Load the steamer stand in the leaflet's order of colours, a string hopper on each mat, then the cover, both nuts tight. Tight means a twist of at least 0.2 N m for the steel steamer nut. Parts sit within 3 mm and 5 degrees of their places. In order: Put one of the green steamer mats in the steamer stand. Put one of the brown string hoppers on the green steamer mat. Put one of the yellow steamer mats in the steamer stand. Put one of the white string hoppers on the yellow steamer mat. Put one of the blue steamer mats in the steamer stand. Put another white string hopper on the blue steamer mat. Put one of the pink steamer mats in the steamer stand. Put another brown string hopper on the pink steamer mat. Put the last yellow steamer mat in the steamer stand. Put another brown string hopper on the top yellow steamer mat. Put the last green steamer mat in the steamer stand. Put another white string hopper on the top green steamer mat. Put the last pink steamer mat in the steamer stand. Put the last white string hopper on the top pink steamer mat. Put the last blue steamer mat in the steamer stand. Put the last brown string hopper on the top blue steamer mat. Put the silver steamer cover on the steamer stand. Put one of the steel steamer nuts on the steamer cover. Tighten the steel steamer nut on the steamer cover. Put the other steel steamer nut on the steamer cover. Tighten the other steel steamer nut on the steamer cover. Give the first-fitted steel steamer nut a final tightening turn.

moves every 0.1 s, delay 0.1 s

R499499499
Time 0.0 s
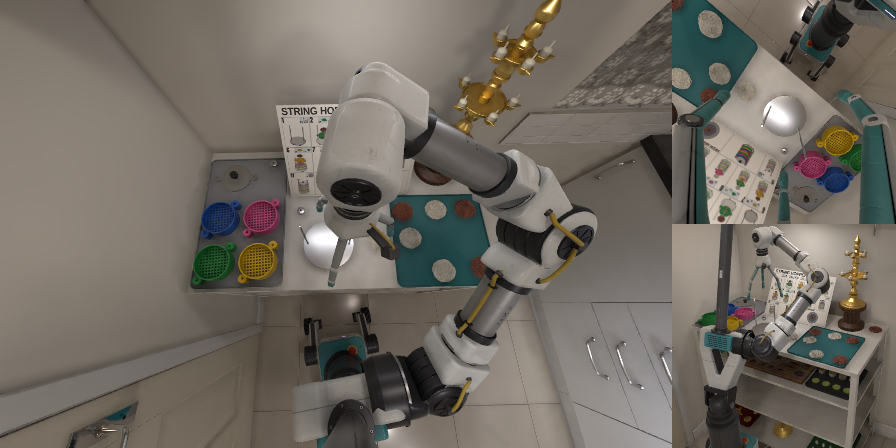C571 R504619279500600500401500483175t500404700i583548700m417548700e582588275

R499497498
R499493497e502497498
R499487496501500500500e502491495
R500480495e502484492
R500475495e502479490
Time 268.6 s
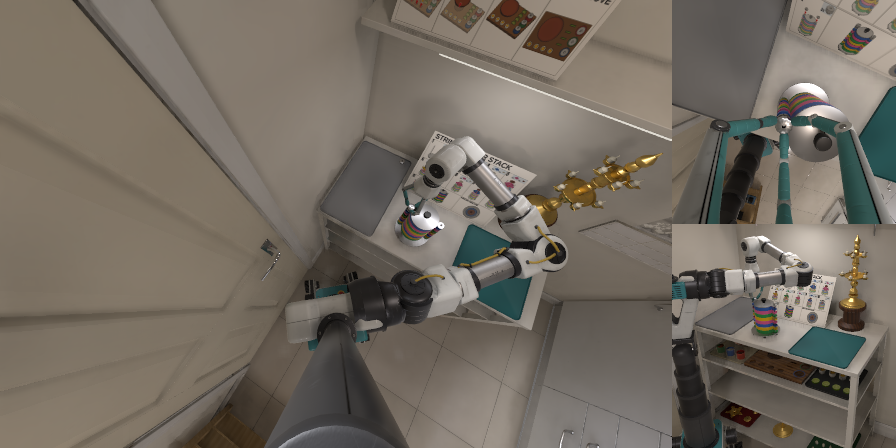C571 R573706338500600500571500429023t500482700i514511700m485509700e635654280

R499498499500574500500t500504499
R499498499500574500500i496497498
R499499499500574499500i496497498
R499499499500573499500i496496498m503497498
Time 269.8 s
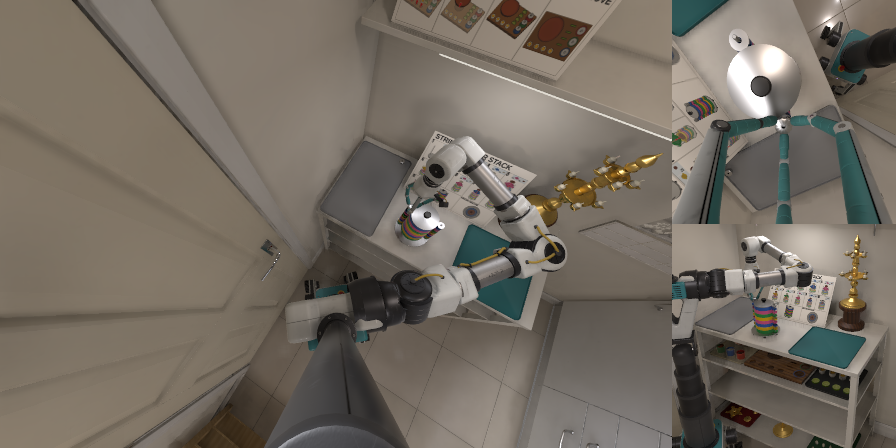C571 R573706338500600500400500510022t500482700i514509700m485509699e636654280

Rm504495499e501494496
Ri497495498
R499498498500504500500
Rt500505498
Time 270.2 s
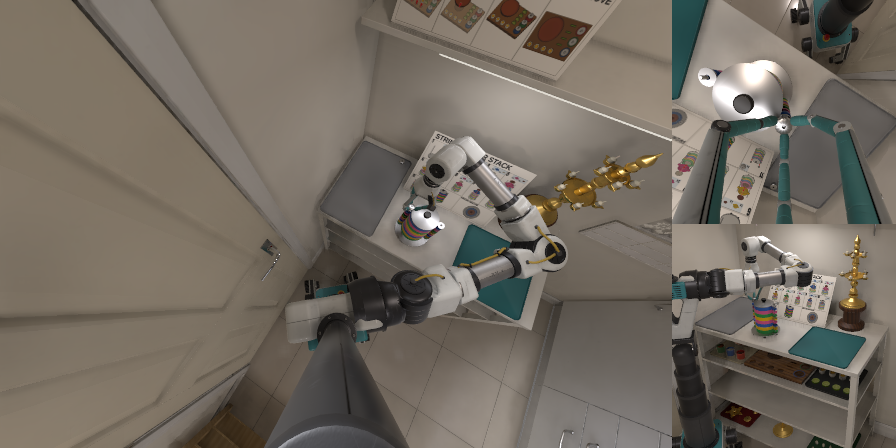C571 R573706338500600500414500551022t500483700i514509700m485509700e636654280

hold
Rt500505498m504494498
Rt500499499i502498499m499497499
R499499498t500498499i503498499m498497499
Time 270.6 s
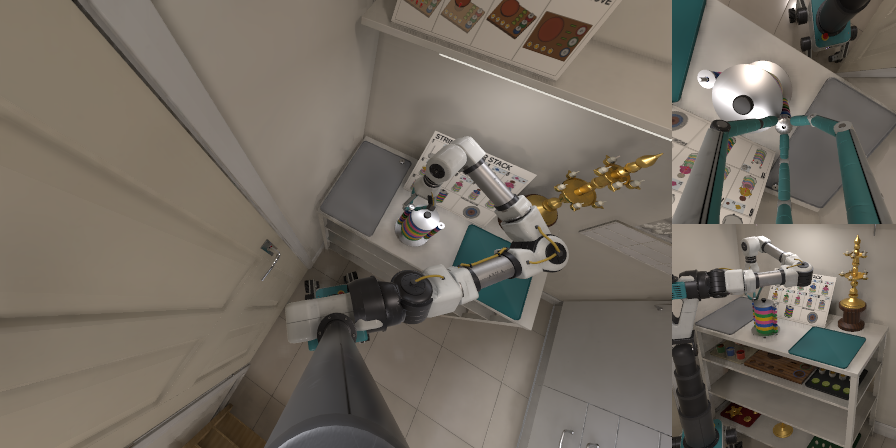C571 R573706338500600500415500553022t500483699i515509699m485509700e636654279

Rt500498499i503499499m497498499
Rt500497500i502500499
Rt500497501i502502500m499500499
R498499499i501503501m500501500
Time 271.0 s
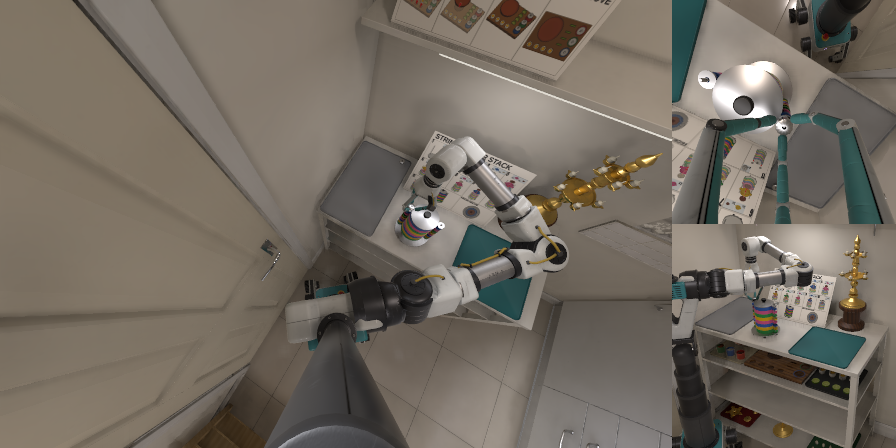C571 R573706338500600500415500552028t500479698i518508698m481508699e636653280

R498499499500487500500m500503501
R498499499500466500500
R498499499500446500500
R499499499500434500500
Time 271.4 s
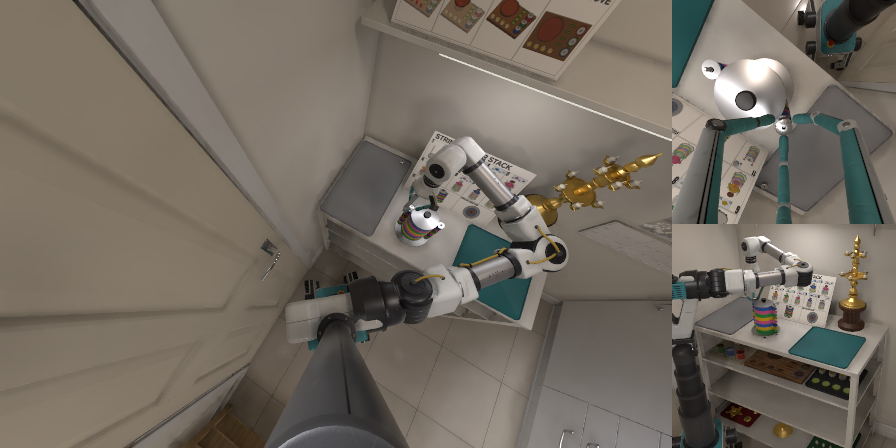C571 R573706338500600500409500541031t500478699i519511699m481511700e636654280

R499498499500429500500
R499498499500427500500
R499498499501427500500
R499499499501427500500
